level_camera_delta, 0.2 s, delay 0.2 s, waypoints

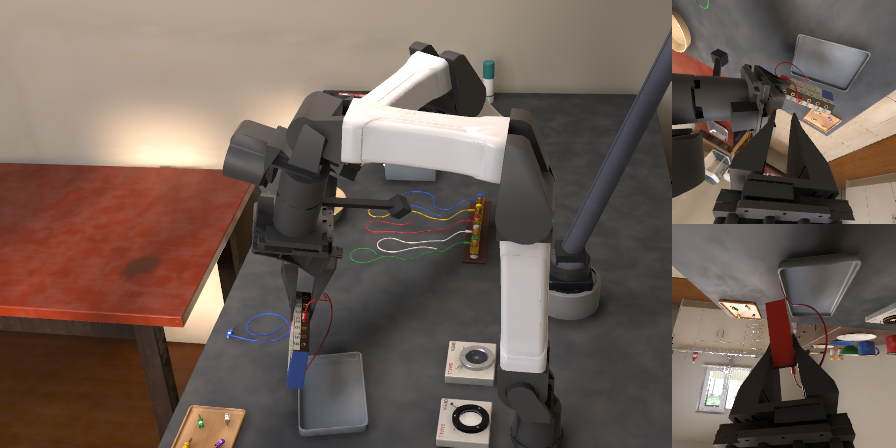R -112 839 1080, -15 70 -69, 98 22 0, 21. L -77 727 1043, -24 92 32, -1 33 -95, 21. Camera 1764, -4 54 84, 100 7 0

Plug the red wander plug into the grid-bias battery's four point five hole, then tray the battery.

R524505496504500476491 L501501493500499499501
